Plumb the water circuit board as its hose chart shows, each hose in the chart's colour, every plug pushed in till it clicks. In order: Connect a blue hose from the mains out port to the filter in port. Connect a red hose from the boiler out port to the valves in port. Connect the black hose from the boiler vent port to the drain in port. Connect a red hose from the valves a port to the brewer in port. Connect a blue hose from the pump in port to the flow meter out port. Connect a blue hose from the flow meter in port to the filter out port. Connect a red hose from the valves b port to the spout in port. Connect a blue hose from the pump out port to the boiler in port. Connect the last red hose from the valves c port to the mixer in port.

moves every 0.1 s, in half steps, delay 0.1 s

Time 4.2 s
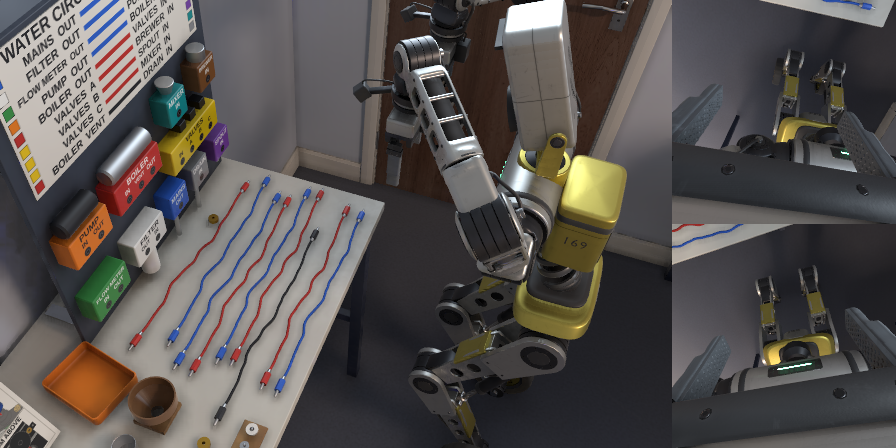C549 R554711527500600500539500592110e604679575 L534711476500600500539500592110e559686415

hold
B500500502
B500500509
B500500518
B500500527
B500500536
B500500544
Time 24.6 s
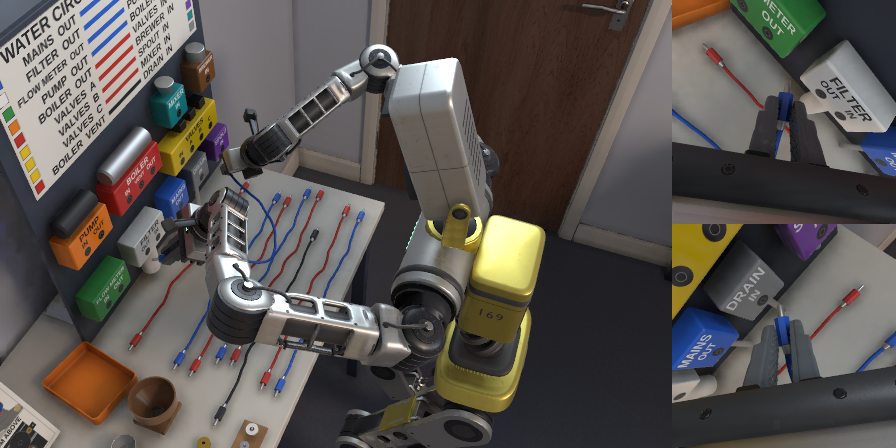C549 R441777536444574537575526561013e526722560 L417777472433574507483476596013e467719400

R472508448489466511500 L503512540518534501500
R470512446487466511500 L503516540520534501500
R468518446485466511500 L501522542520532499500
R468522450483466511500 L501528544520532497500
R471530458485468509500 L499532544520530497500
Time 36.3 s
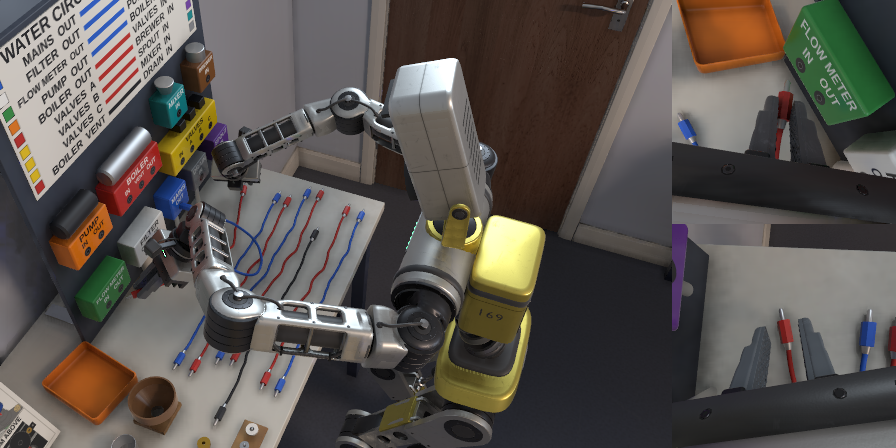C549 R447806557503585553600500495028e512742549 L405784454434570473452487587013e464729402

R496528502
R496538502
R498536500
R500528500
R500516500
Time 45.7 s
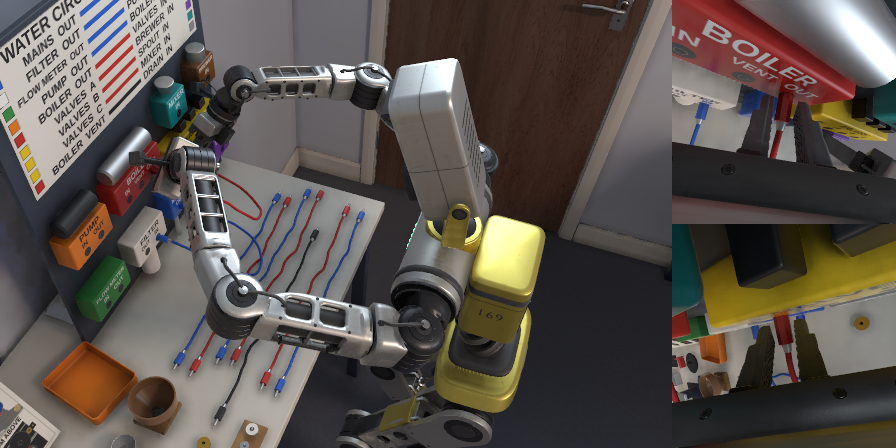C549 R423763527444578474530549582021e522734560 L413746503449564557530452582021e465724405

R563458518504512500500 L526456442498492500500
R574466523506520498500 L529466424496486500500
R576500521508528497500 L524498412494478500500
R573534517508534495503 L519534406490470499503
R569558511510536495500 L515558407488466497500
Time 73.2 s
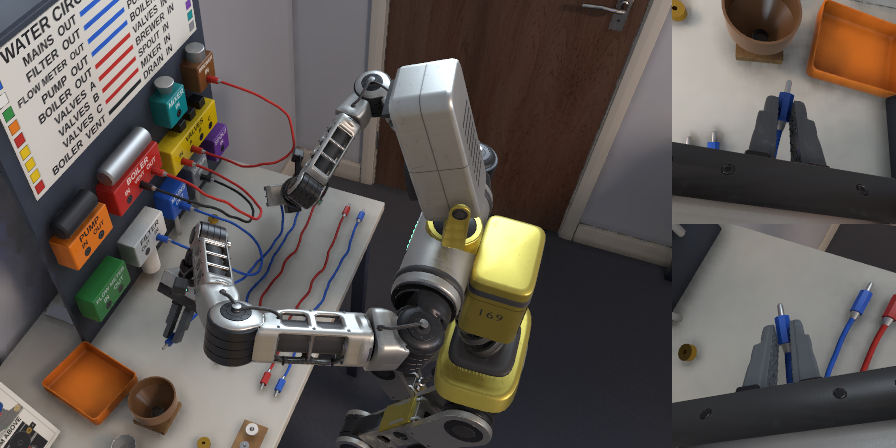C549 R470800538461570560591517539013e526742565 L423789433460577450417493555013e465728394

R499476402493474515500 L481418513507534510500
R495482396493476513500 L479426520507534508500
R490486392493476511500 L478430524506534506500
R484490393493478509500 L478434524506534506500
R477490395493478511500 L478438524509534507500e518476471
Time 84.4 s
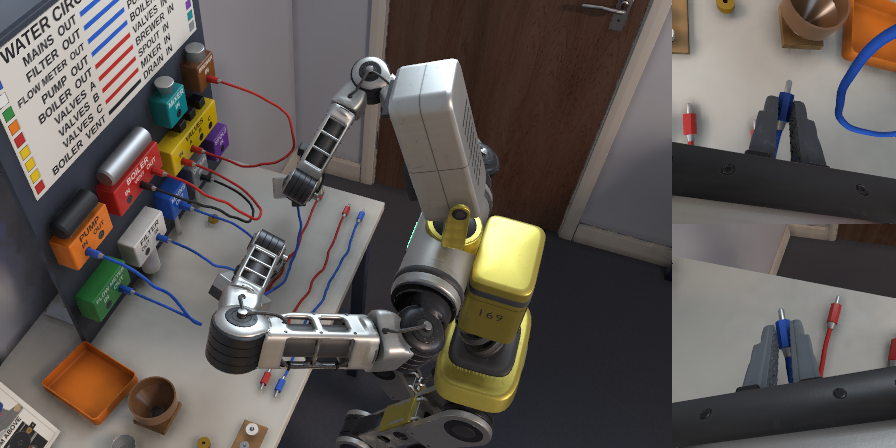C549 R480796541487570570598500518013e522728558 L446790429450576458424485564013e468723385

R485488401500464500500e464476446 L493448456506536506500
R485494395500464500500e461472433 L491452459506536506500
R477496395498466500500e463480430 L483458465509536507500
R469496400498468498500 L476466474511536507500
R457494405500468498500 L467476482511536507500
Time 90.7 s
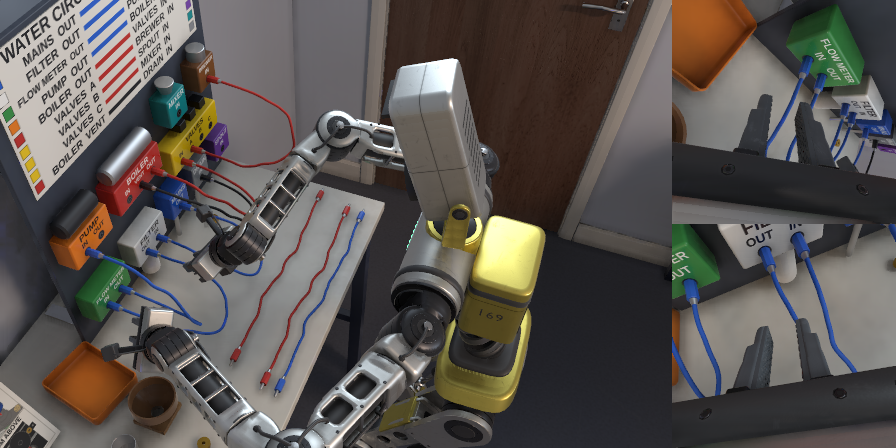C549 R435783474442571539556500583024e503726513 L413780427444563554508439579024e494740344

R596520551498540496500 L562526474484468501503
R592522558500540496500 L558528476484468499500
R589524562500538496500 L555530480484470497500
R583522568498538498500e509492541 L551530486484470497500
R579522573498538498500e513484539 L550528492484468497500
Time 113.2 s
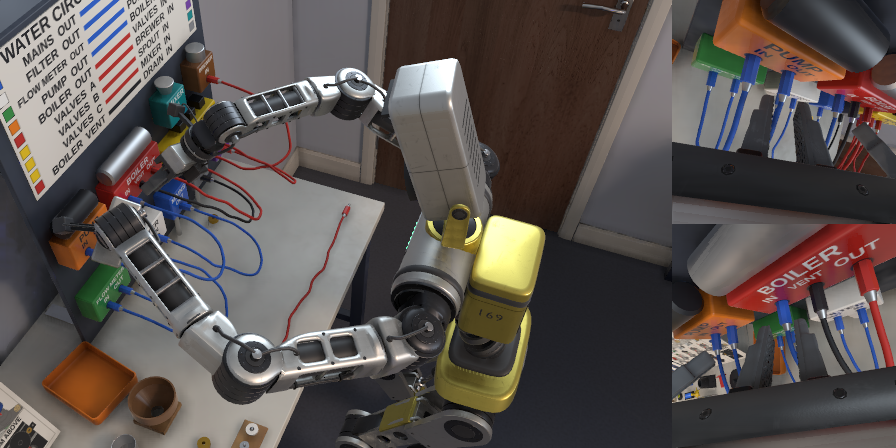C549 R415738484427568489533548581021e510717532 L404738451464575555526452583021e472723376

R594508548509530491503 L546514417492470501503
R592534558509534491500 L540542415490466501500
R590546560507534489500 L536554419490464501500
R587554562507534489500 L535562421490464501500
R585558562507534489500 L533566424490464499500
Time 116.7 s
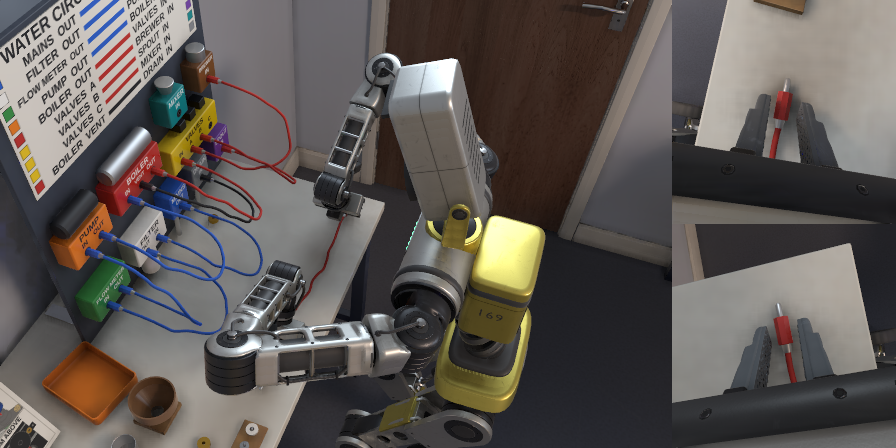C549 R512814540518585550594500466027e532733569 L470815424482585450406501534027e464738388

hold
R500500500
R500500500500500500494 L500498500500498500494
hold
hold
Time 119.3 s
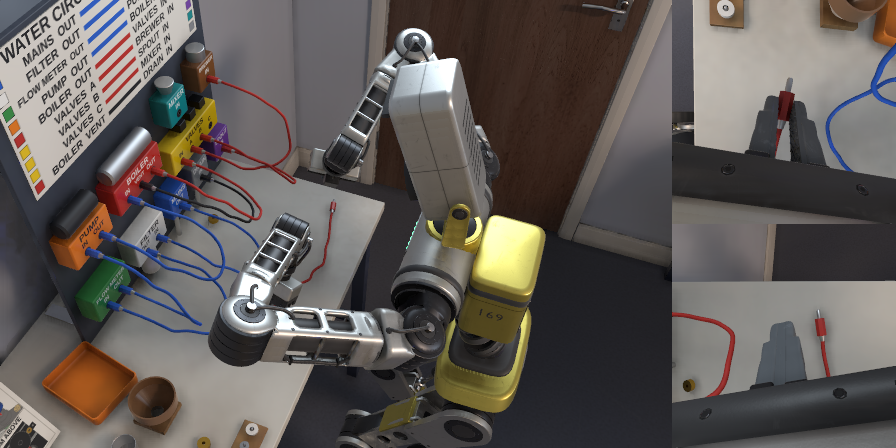C549 R499788544482583554597524495000e545719572 L464786435464584460416490553013e469718390

R506530500499502488525
R514552497498502478500
R522568496498502470500
R522568498500502472500
R512556499499502482500
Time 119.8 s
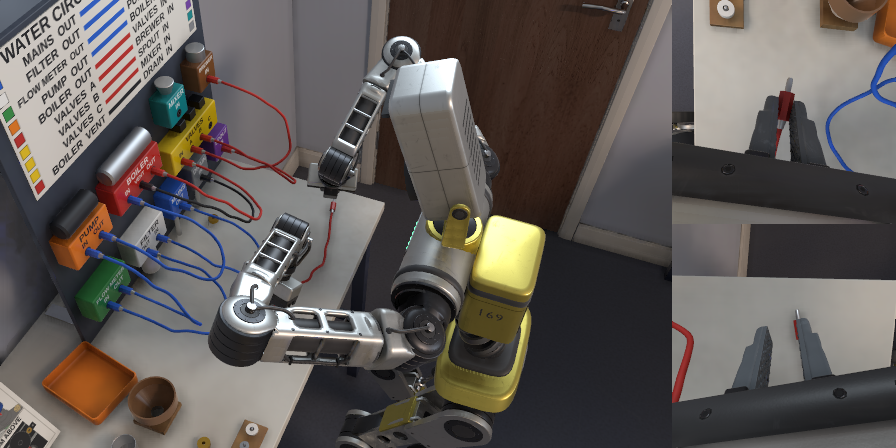C549 R503801544500585553600504493025e538725570 L464786435464584460416490553013e469718390

R504536500499502490500
R502516500500500496503
hold
hold
hold
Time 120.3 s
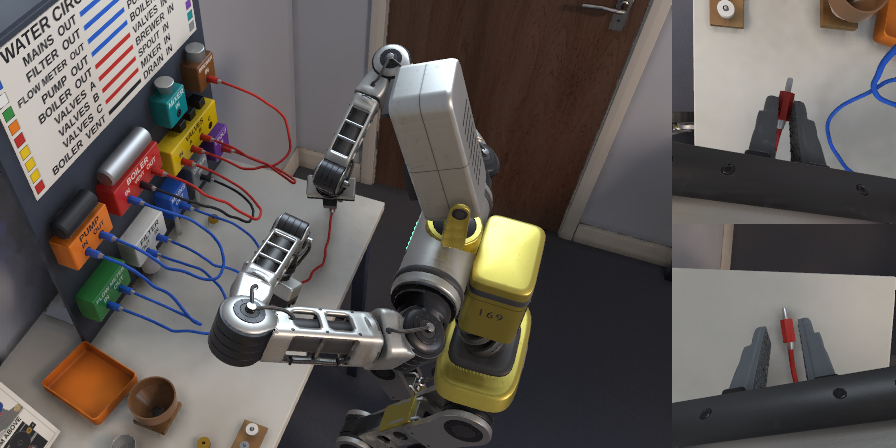C549 R503806544504585553600500493028e535728570 L464786435464584460416490553013e469718390

hold
R500526500500506500500
R500548500500510500500
R500546502
R500528500e492510499
R500514500e496500498
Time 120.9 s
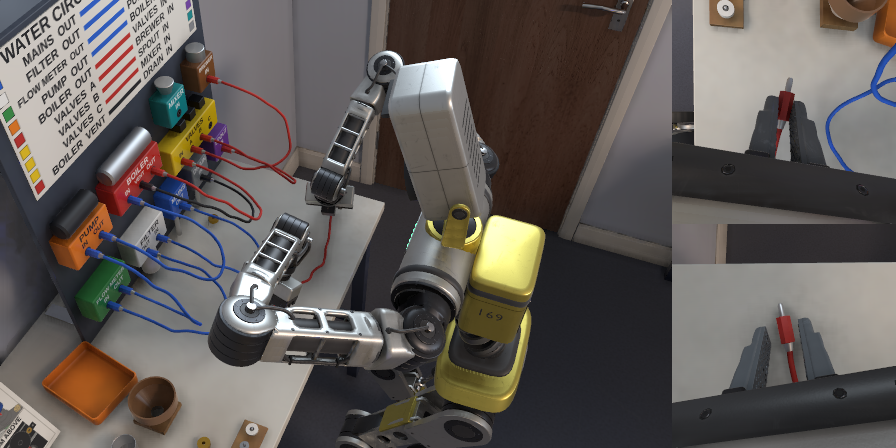C549 R503813544507585553599500488028e533732569 L464786435465584460416490553013e469718390

R500504500
hold
R500498500500500500492
hold
R500500500
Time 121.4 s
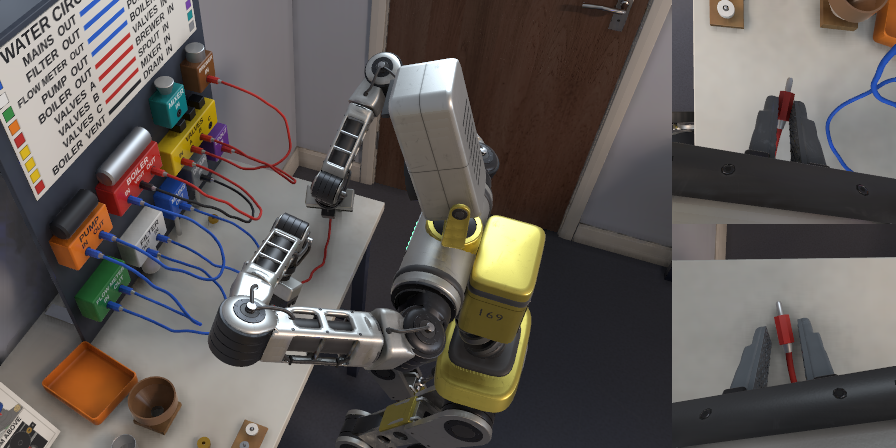C549 R503815544506585553599500488020e532732568 L464786435465584459416490553013e469718390

hold
R500500500500500500480
hold
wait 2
R500498500 L498498504
R496486498500498502500 L494484523502506502500
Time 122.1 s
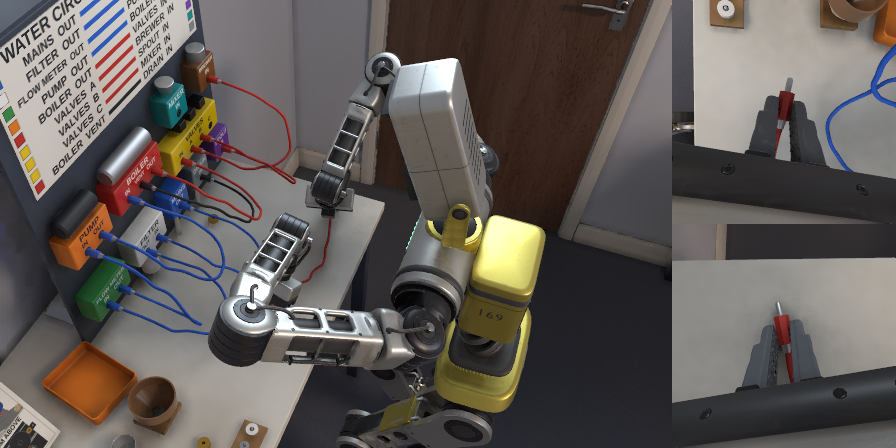C549 R503815544506585553599500488013e532732568 L464786435465584460416490553013e469718390

R492468497500496506500 L489468543502512504500e508470528
R482442503501488512500 L486448557505516508500e518450535
R471424514499480518500 L486436563507520510500e520452531
R465424522500476524500 L490432563509522507500e518462523
R466436526500474524500 L492438559507522508500
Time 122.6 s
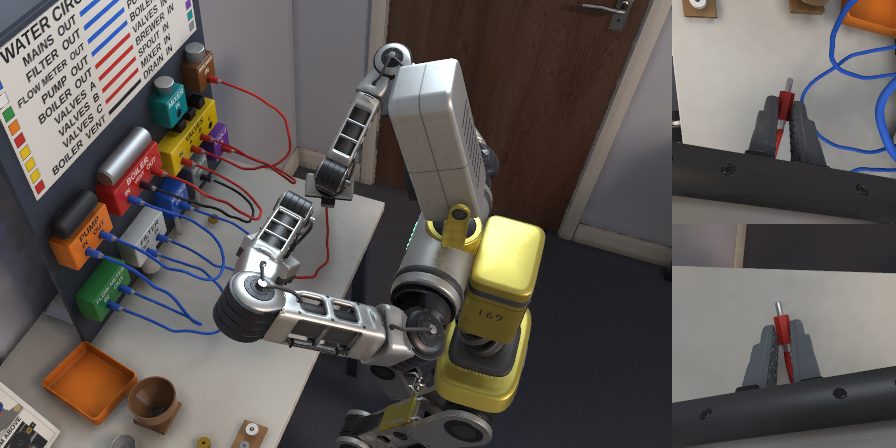C549 R499804545495585553600508497013e538726571 L461776446456584467423484562013e472710396

R466448528498474524500 L492444561507524508500
R466456530498472524500 L491446567509528507500
R466464530496472526500 L491448571508528505500
R466470528494474525500 L491450575508530505500
R466476528494474525500 L491452577508530505500
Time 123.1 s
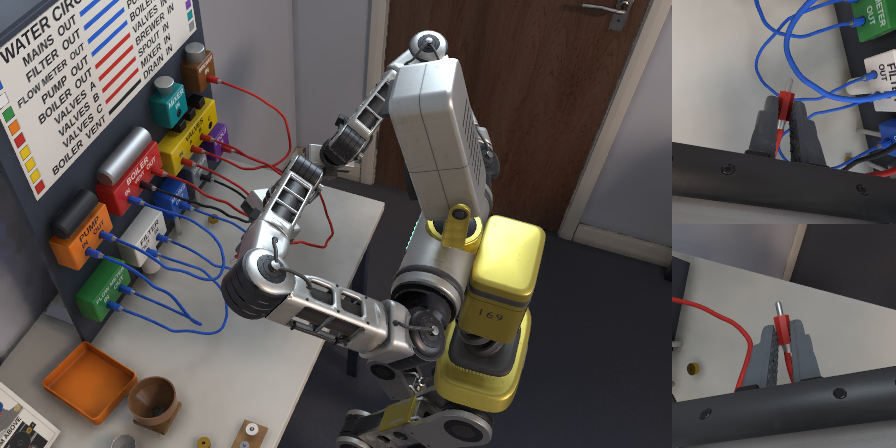C549 R489789553460580544592533523013e561726580 L459759465445582486442475578013e475703403

R466476528492472525500e582548522 L489454577510530505500
R468478526492472523500 L487456575510530505500
R466478524490474523500 L487458575510530505500
R461476519488474523500 L485462573512530505500
R461476517488472523500 L483464571514528505500
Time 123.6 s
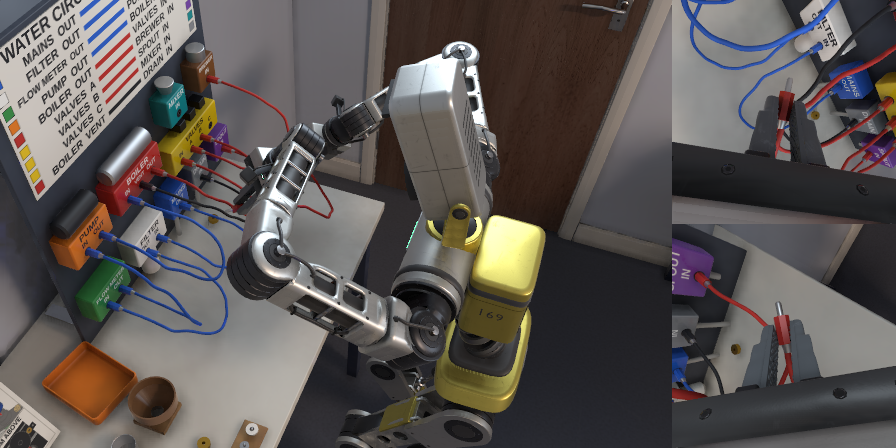C549 R481784559437573527577551539013e576735583 L456748483441580506464467587013e476702409

R461476511485472521500 L481466568514528505500
R460476507485474521500 L481470566514528503500
R458476503483474521500 L478474562516526503500
R456476499483472519500 L474474560516526503500
R454474497481472517500 L472478560516526501500
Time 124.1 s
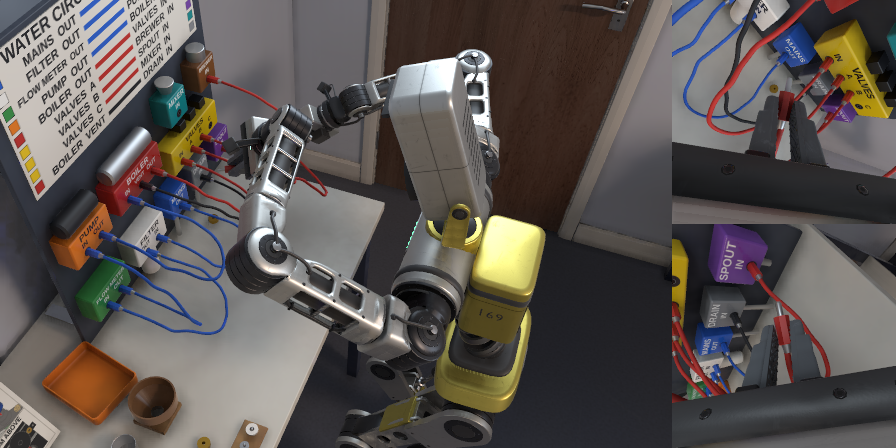C549 R471777562421561500554570547013e583739583 L451740501443576532488454588013e475705413

R453474493481474517500 L472480558518524501500
R451474491481476517500 L472482554518524499500
R451474491481476515500 L470482552518524499500
R447474490479474516500 L466486553518524499500
R445474486479472514500 L462490553518524499500
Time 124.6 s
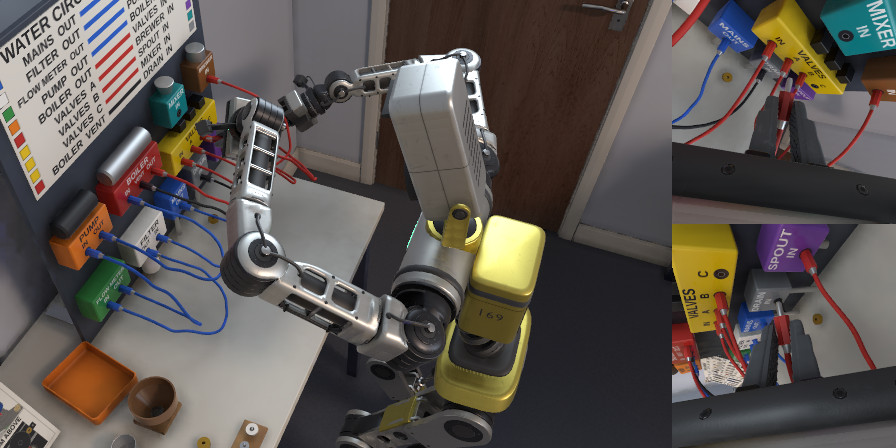C549 R456770561416544469529586542013e573741583 L443734518454568557509440580013e470713417

R443474484479474514500 L459492549516524497500
R443472482479476512500e431540491 L457496543516522497500e495522514
R449478484483482509500e437540488 L460500533512518497500e492534527
R459486487486486507500e449530488 L465502522508514497500
R475490492e471516492 L479504512504508498500
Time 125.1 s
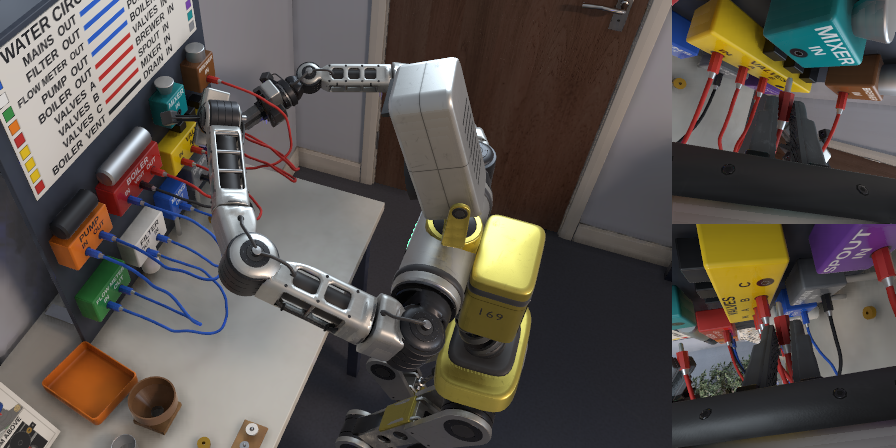C549 R442764557421528445512594531013e556750581 L432733529469561573522430568013e468723424

R492494497e490506497 L492498505
R502496500500500500500
R502500500
hold
hold
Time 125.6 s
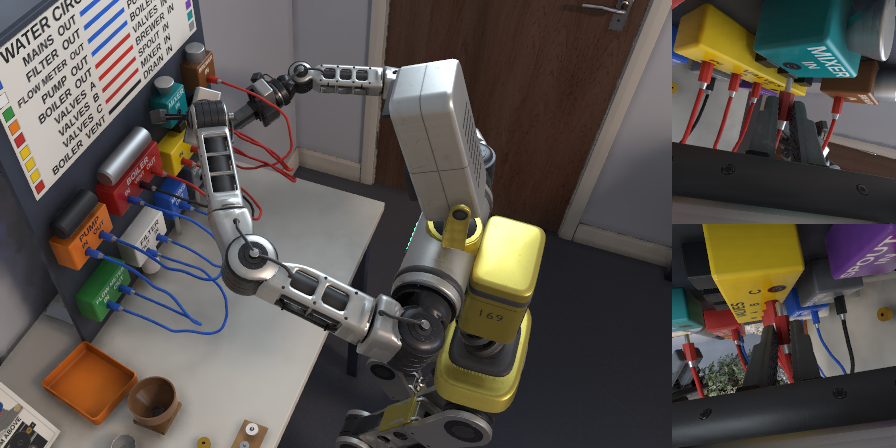C549 R440763556422526443511595529013e555750581 L430733530471560574523429567013e468723425

hold
hold
hold
L502498500
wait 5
R490500503 L490500503500504498500
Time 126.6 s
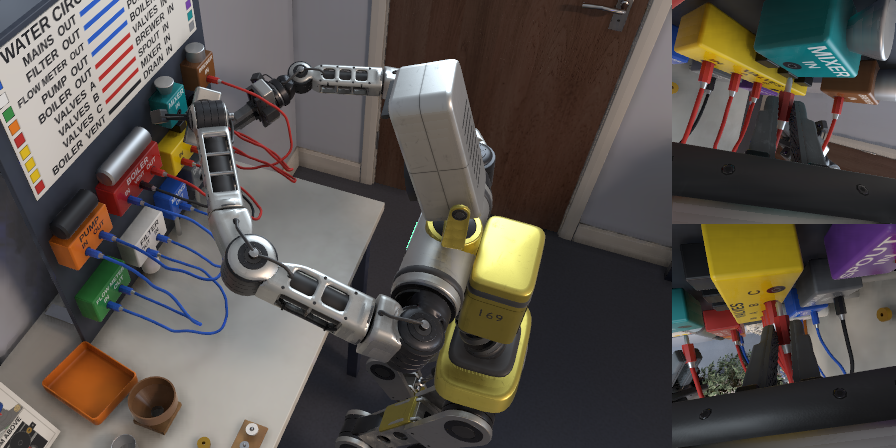C549 R440763556422526443511595529013e555750581 L430733530471560574523429567013e468723425

R480500505 L482500505500510496500
R478500506500498500500e477510492 L480500507
R480500507e479512491 L482500507
R481500509500502500500e479510491 L480498507500498502500
R475498512500504502500e477512490 L474498508
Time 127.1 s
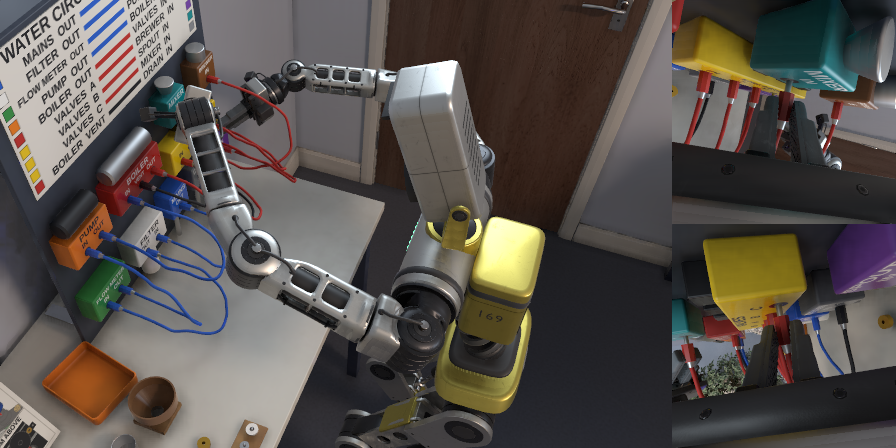C549 R436763557423526442511595529013e550752579 L427733531476562575525429566013e469725429

R471498512 L471498510502496504500
R471498514500506502500 L470498508
R473498514 L472498508
hold
hold
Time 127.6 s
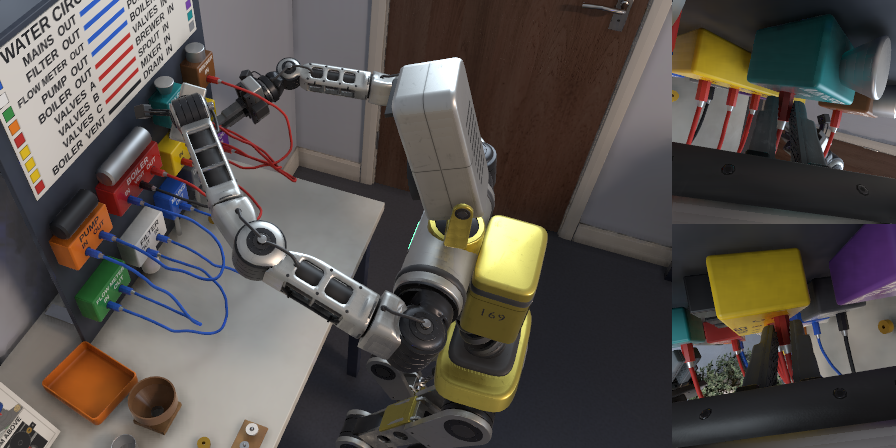C549 R434763558424527441511595530013e546753577 L424733532475562574524430567013e471724433

R486500505498498500500
R490500503496490496500 L480498505
R482500503498492496500
R472500506
R470502508
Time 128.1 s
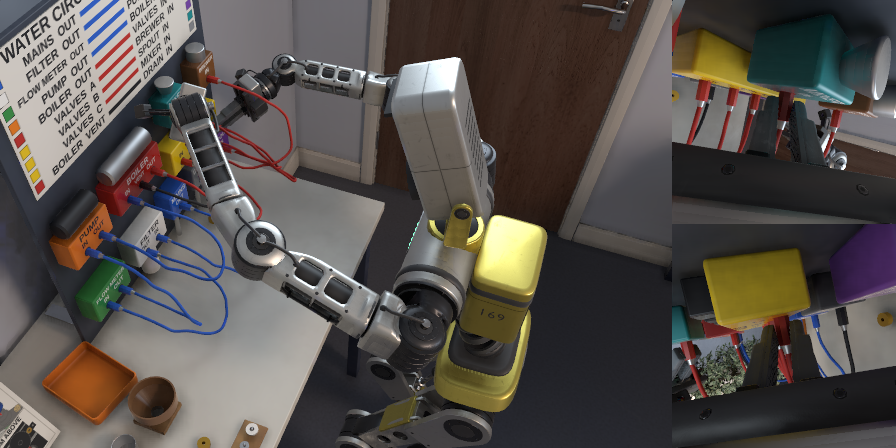C549 R434763558429529436512595529013e542753576 L424733532475563574524430567013e471724433

hold
hold
R488500505500506500500 L492498503502498502500
R500500500500502500500 L502500500502500500500
R502500500500500500500
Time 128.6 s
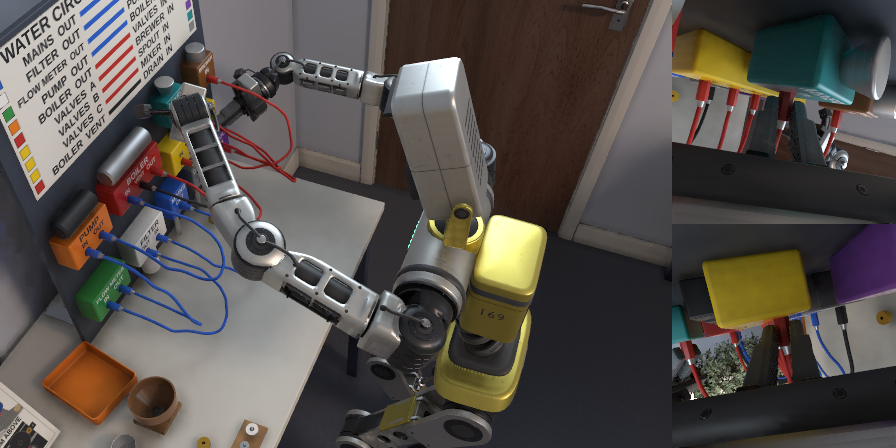C549 R434763558430529435512595529013e541753575 L424733532475563574524430567013e471724433

R502500500500500500510 L502500498500500500510
R500500500500500500508 L502500498498500500508
hold
hold
hold
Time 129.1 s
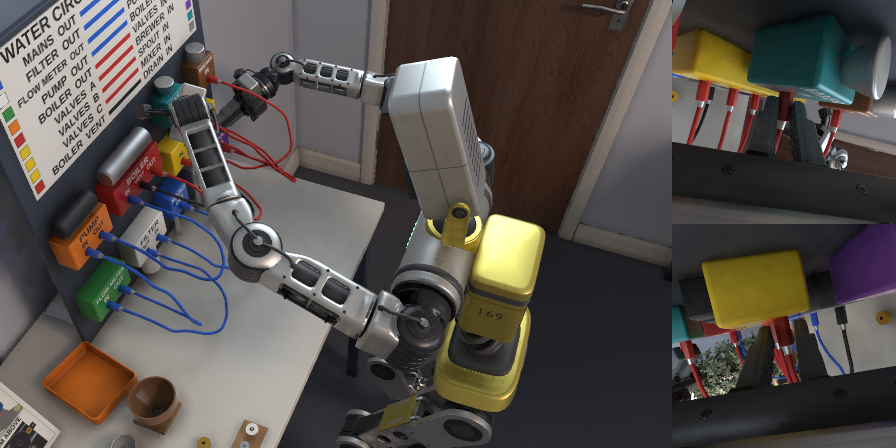C549 R434763558430529434512595529021e542753576 L425733532475562574525430567021e470724432

L500500500
R504498502 L500498498
R523494510 L509486483
R544488521504500498503 L519472463
R566482529510502495500 L526458438496500502503
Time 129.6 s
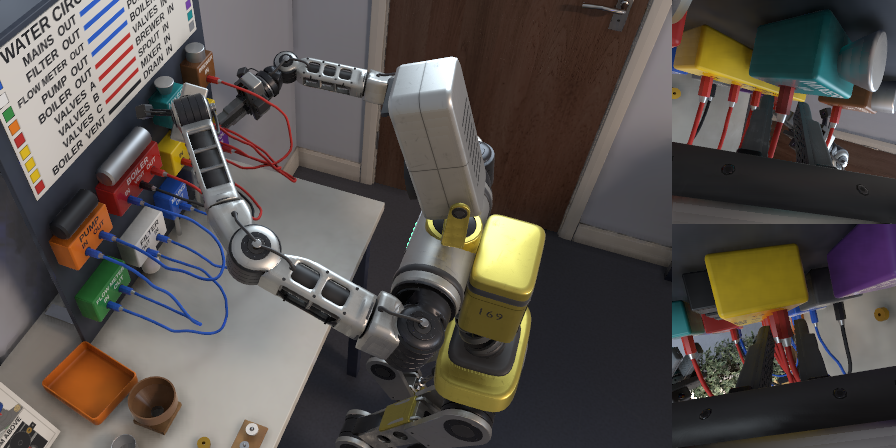C549 R437762560430529435512595529021e544753577 L426731530475563574525430567021e470723430

R580476532518502495505 L531454426492500503508
R590476530524500492500 L541460421490500505500
R592478524527500488507 L553472422488500505507
R591480518531502488500 L563484425484500505500
R591482514531502488503 L569490431482500507504
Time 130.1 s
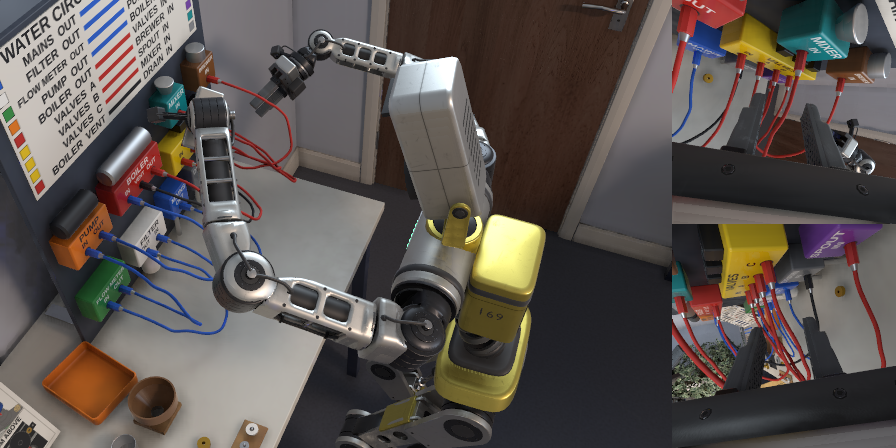C549 R462756567432549445521584549036e568745583 L438721508472568568527438573036e468715408

R587490516529502488500 L568492437482500507500
R581498518527500490500 L560494442484498507500
R561512518521500490500 L545504457486500505500
R539522511516500493500 L530512472490500503500
R517520507 L513512487494500500500
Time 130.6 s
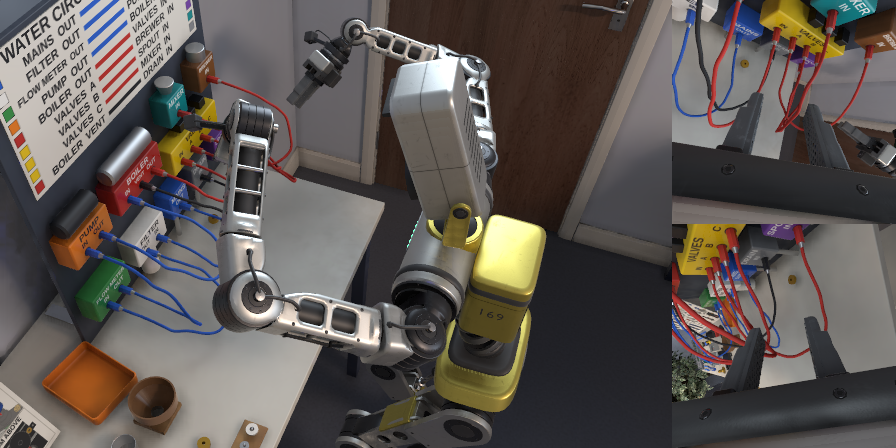C549 R480757571436565459528569566039e583744583 L452721495467574559530449581040e471711397

hold
L502500500
hold
hold
L500500500
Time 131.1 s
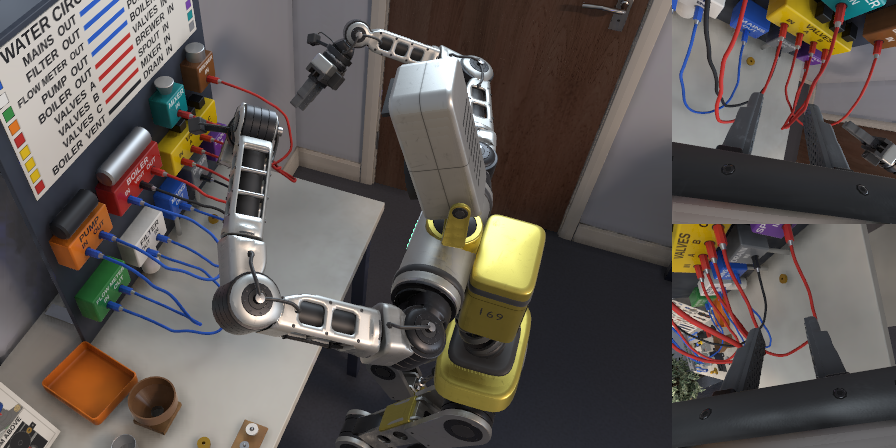C549 R481758572437566459528569567039e584744583 L453722494467574558530450581040e471711397

hold
hold
hold
hold
hold
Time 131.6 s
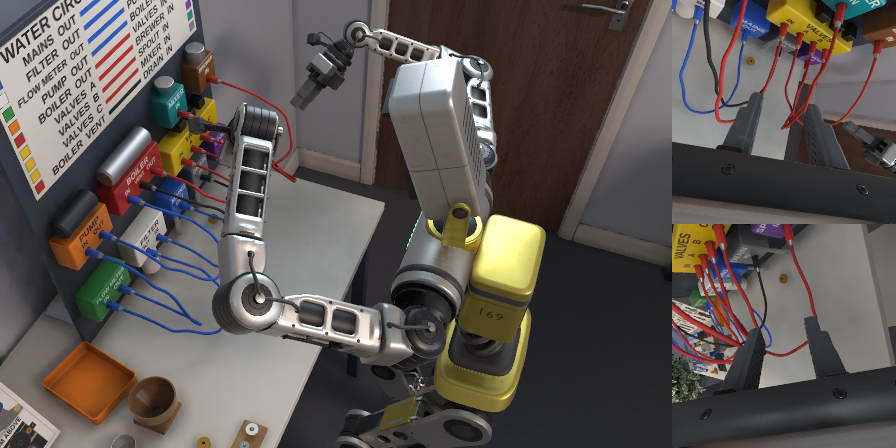C549 R481758572437566459528569567039e583744583 L453722494467574558530450581040e471711397

done
